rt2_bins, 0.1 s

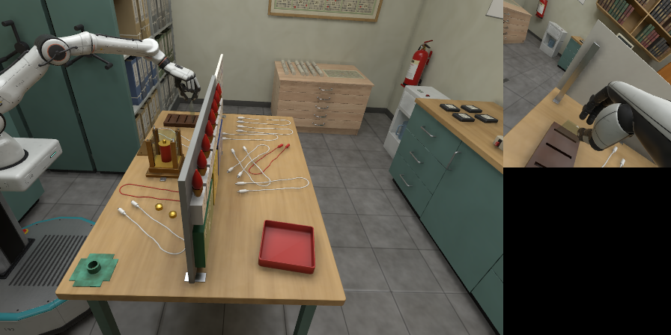R 728 513 155, 15 -1 -99, 99 -2 15, 18, tips 22 47 177, 34 86 178, 9 86 178, -14 57 94, -30 55 85. Base. Camera 993 -990 753, 5 82 -57, 100 -2 6

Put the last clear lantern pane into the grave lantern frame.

0 128 128 121 128 128 128 221 128 128 128 128 128 128 128 128 128 128 128 128 128 128 128 128 128 128
